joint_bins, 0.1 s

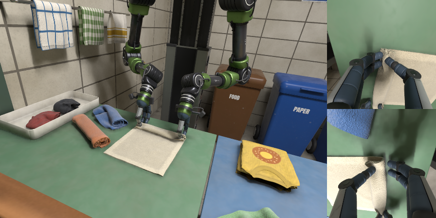R joints -47 -30 124 -37 -63 -125, 308 -80 826, 12 0 -99, -99 0 -12, 26, tips 0 -22 145, 12 21 146, -12 21 146. L joints -32 -30 125 -24 -61 -143, 317 120 828, 3 0 -100, 100 0 3, 4, tips 0 16 146, 12 -5 147, -12 -5 147. Torso joints 656. Base. Camera 1011 264 1273, -86 -29 -43, -36 93 8

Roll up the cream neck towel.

129 129 128 130 127 126 38 128 129 128 128 127 128 128 127 128 128 128 128 128 128 128 0 128 128 128 128 128 128 128 128 128 128 128 128 128
